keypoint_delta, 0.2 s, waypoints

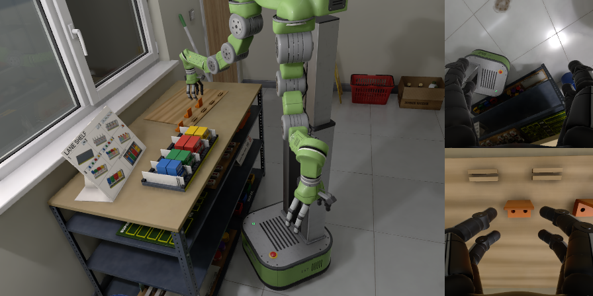R -255 873 1906, 8 100 -4, -43 0 -90, 56, tips 18 -36 147, 18 36 147, -18 36 146, -18 -36 147. L 198 813 763, 0 100 0, -81 0 -58, 126, tips 18 74 147, 18 -74 147, -18 -74 147, -18 74 147. Base. Camera 957, -6 56 83, 99 10 0

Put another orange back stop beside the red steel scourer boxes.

R501511498t500501500i500500500m500500500r500500500 L500500500499500502501500499 B500500500
